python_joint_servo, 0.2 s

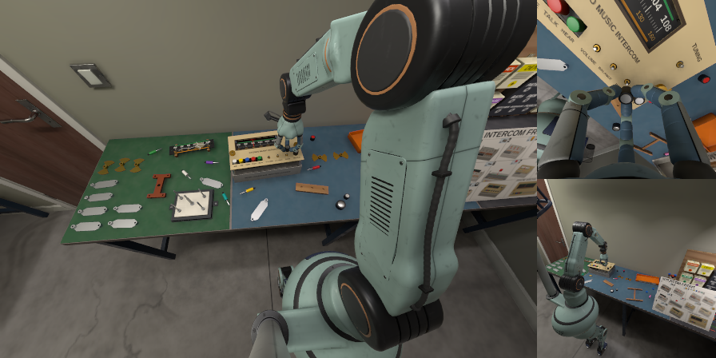R joints -10 27 102 -1 47 75, 487 89 164, -1 0 -100, 43 -90 0, 16, tips 0 -17 146, 14 8 146, -14 8 146. Torso joints 318. Base. Head -5 60. Camera 34 204 713, 50 -4 -87, -9 -100 0
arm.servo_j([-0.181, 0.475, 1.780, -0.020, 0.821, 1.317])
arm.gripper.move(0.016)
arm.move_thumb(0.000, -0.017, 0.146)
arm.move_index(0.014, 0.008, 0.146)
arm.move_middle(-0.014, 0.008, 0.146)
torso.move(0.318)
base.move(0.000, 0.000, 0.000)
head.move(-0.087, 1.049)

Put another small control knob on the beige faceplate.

arm.servo_j([-0.177, 0.501, 1.779, -0.017, 0.805, 1.311])
arm.gripper.move(0.002)
arm.move_thumb(0.000, -0.005, 0.140)
arm.move_index(-0.003, -0.001, 0.136)
arm.move_middle(0.002, -0.001, 0.136)
head.move(-0.090, 1.046)
